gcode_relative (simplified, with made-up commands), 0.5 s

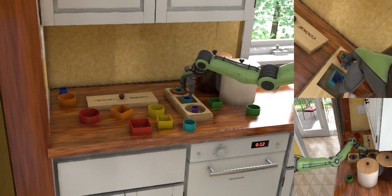R 549 -642 74, 0 -2 -100, 20 -98 2, 51, tips 15 14 125, 24 80 126, 7 80 125, -10 40 66. Base. Camera 997 885 710, -15 -91 -39, -99 15 2

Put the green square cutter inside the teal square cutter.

G91 G1 X-7.5 Y18.7 Z12.5 A0.8 B0.2 C-3.2 S51.8
